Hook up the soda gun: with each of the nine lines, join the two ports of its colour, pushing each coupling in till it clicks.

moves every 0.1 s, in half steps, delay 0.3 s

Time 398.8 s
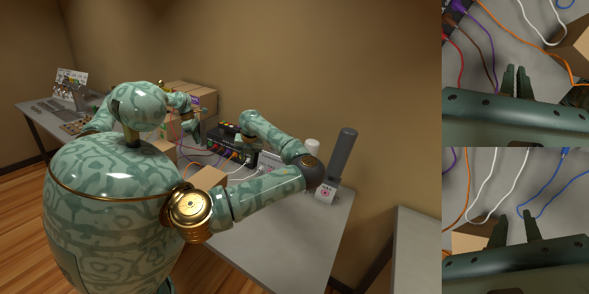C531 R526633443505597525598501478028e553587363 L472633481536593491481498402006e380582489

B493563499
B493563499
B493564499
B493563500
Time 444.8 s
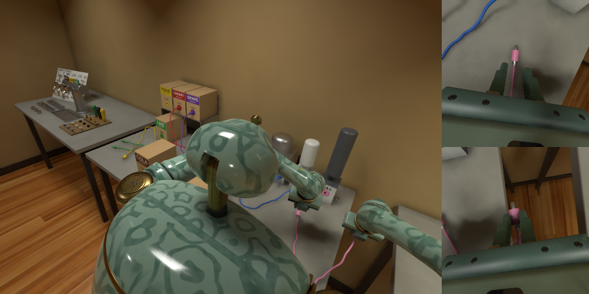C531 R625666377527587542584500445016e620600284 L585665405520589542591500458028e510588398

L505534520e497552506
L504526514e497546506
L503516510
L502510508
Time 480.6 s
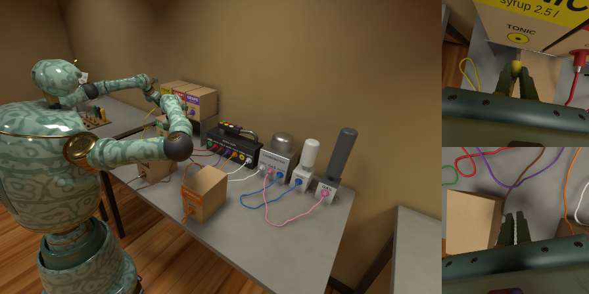C531 R452632477508595529598499478006e466588392 L406628587534583544579500439016e318597550

L510498513
L509498511
L509498511
L509498511
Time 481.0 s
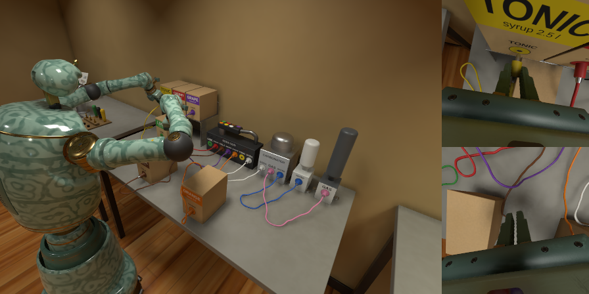C531 R452632477508595529598499478006e466588392 L408627591534584543579500438016e321597549

L505498509
hold
hold
L506498510
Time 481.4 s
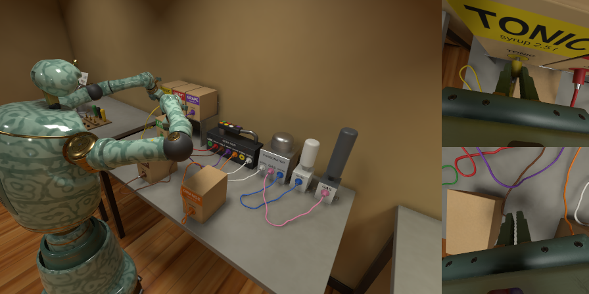C531 R452631477508595529598499478006e466588392 L410627594534584543579500438016e324597548

L510498517
L514498520
L516500523503498498500
L511500519
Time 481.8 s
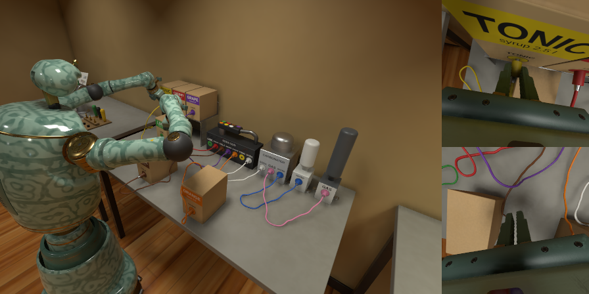C531 R452631477508595529598499478006e466588392 L410627594533584542579500438016e326597547

hold
hold
hold
hold
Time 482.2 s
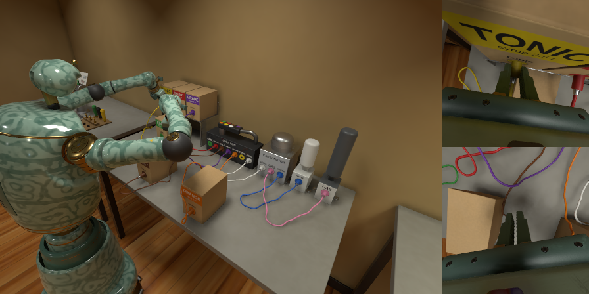C531 R452631477508595529598499478006e466588392 L411627595532585542579500439016e329597545

hold
L501498506
L496498498
L495498496
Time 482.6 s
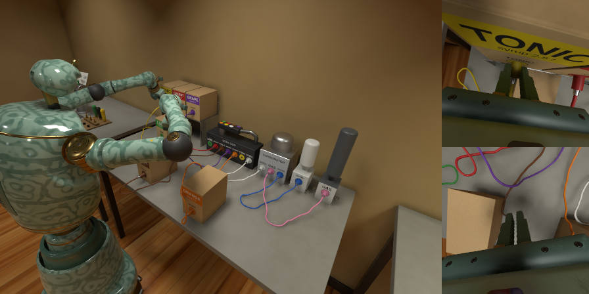C531 R452631477508595529598499478006e466588392 L412627596532585542579500439016e329597545

hold
L498498497
hold
hold
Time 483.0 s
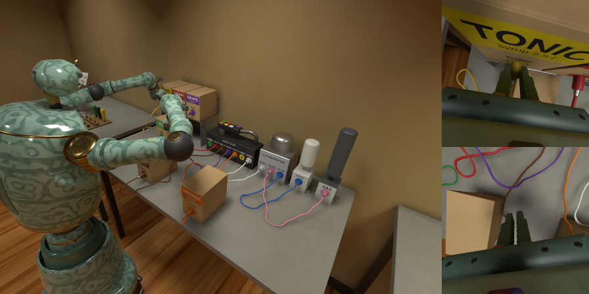C531 R453632478507596529598499478006e466588392 L412627596534583544579500439016e327597547

L497498499
hold
hold
hold
L497498499500500500500
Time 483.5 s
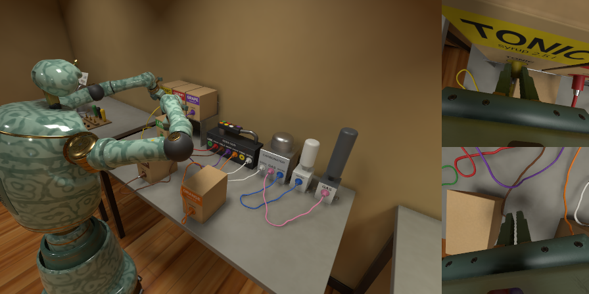C531 R453632477507595529598499478006e466588392 L412627596534583544579500439016e327597547

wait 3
L497498499500500500512
L496498498
hold
hold
L499498498
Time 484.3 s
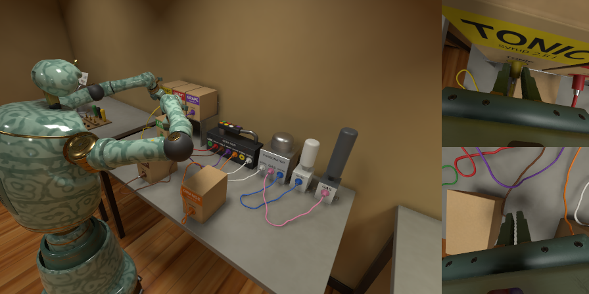C531 R452632477507595529598499478006e466588392 L411627596534583544579500439028e327597547

hold
L496498498
L494494494
L489490486
L479482473497500502500
L468478461492498507500
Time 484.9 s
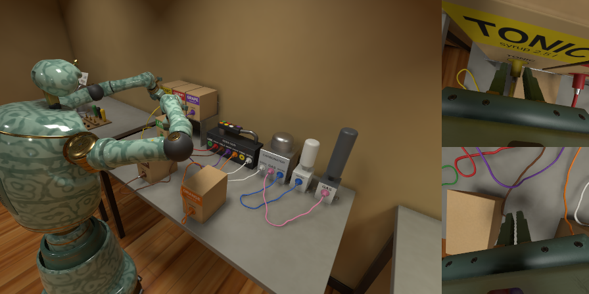C531 R452632477507595529598499478006e466588392 L411627595534583544579500439028e326597547

L452478454487494510500
L439480452485486509500
L421488465483474510500
L408498482483464510500
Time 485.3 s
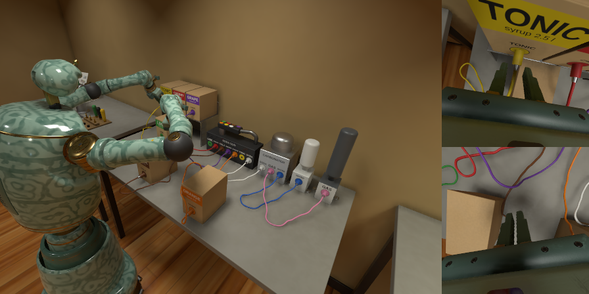C531 R452632477507595529598499478006e466588392 L407624590532585542579500439028e321595549

L402508503485452509500
L396514517485444506500
L392516522486440504500
L392518522488438503500
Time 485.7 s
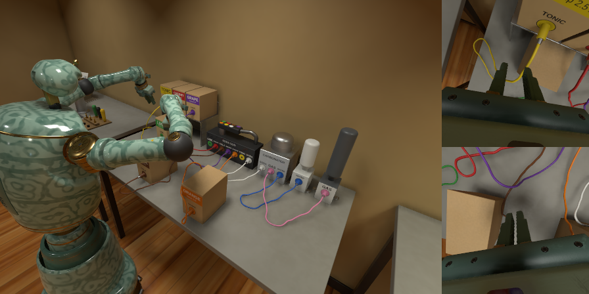C531 R452632477507595529598499478006e466588392 L390622583519591536589499454028e311590551

L390518523489436502500
L392518522488438500500
L394518521490438499500
L395516523493438500500
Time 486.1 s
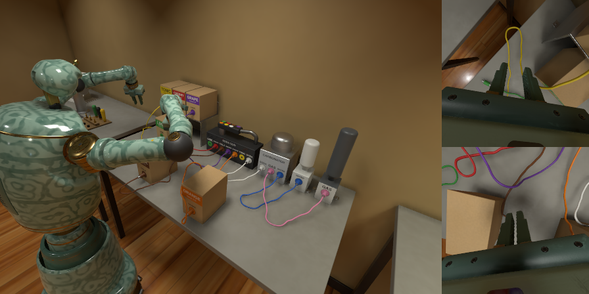C531 R452632477507595529598499478006e466588392 L368625587502595531600499496028e298587552

L397516522493440500500
L398516521494440497500
L397518522496440498500
L398516521496442498500
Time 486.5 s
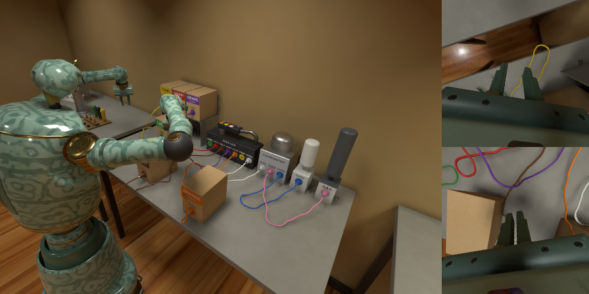C531 R452632477507595529598499478006e466588392 L345630592490597522591499542028e285587552

L412514517498448497500
L429510514498456497500
L451508511499470498500
L469504507500482500500
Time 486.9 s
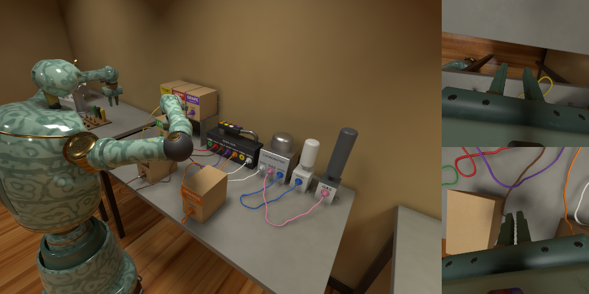C531 R452631477507595529598499478006e466588392 L323634597485598512563500578028e273588549

L485502502
L496498500500498500500
hold
hold
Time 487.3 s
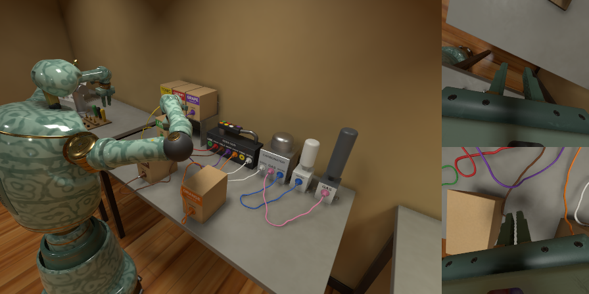C531 R452632477507595529598499478006e466588392 L311636600485599507542500591028e267589548

B500499500
B499494500
B497484500
B496474499
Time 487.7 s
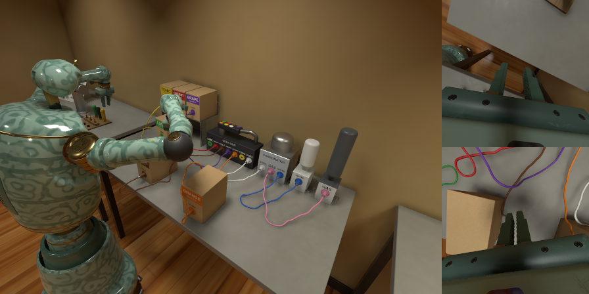C531 R452632477508595529598499478006e466588392 L311636600485599507541500591028e267589547

B495464499
L502498496 B493456499
B492451500
B492447499
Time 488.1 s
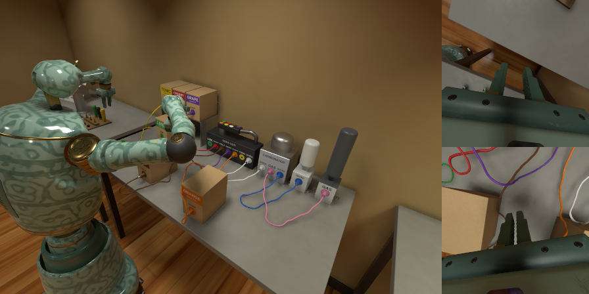C531 R456631473508596529598499478006e471588387 L315636596485599507541500591028e271589543

B492445499
B492446499
B492447499
B492451499
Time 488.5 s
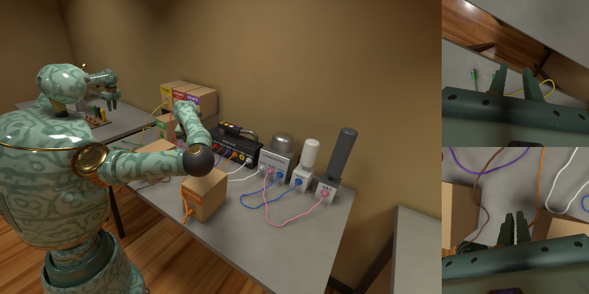C531 R472631457508595529597499478006e485588371 L330636580485599507541500591028e286589528

B493458500
B495466500
B497476500
B498486499
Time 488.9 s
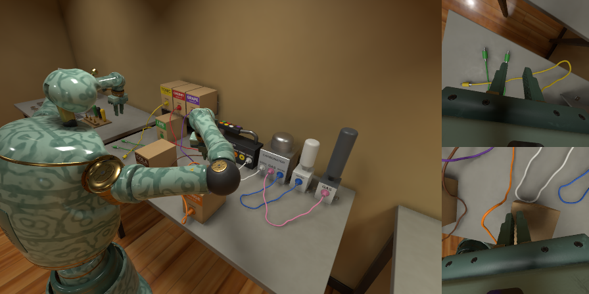C531 R488632440508595529597499477006e501588354 L347636563484598507542500591028e303589511

hold
hold
hold
hold
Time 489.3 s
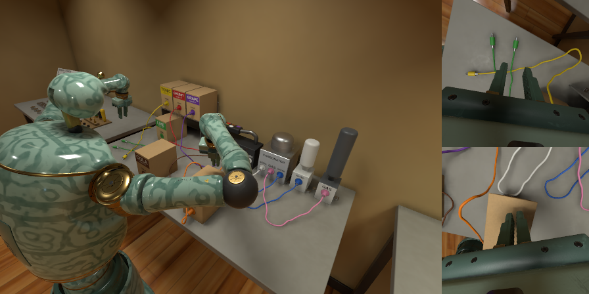C531 R496632431507595529597499477006e509588346 L355636555484598507542500591028e311589503

hold
hold
hold
L497510499501500502500
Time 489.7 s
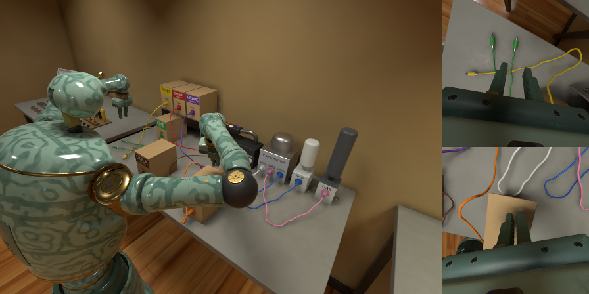C531 R496632431508595529597499477006e509588345 L355636555485599507542500591028e311589503

L497524499503500505500
L494546501503500510500
L492562502505500513500
L490570503506500515500
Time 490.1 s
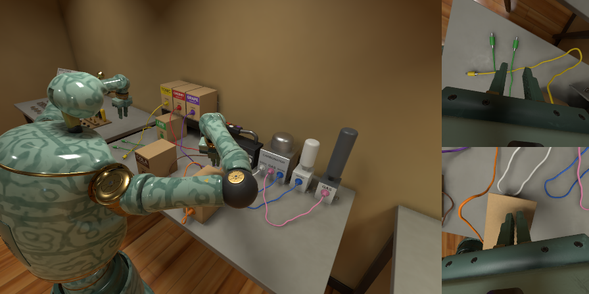C531 R496631431508595529597499477006e509588345 L355637555484598508542500591028e311590503

L492568502506500515500
L494550501506500510500
L496532500504500507500
L497514499
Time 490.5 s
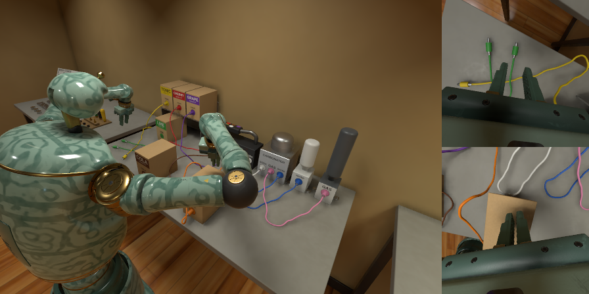C531 R496632431508595529597499477006e509588345 L354649556475596511542500591028e312594504

hold
hold
L500506500502498503500
L502518499504498507500
